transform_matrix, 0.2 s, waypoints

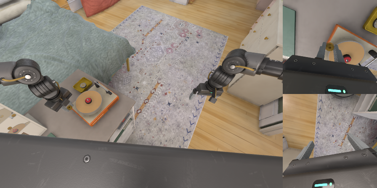R 482 -299 135, 1 -1 -100, 0 100 -1, 110. L 365 453 121, 1 0 -100, 94 -34 1, 25. Base. Camera 117 37 754, 51 2 -86, 8 -100 2
right matrix: -1.000 0.000 0.006 0.482 0.000 1.000 -0.007 -0.299 -0.006 -0.007 -1.000 0.135; gripper: 0.110
left matrix: 0.341 0.940 0.005 0.365 0.940 -0.341 -0.004 0.453 -0.002 0.006 -1.000 0.121; gripper: 0.025
base: 0.000 0.000 0.000

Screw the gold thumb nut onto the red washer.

right matrix: -1.000 0.000 0.007 0.482 0.000 1.000 -0.007 -0.299 -0.007 -0.007 -1.000 0.136
left matrix: 0.182 0.983 -0.001 0.391 0.983 -0.182 0.004 0.420 0.004 -0.002 -1.000 0.141; gripper: 0.000
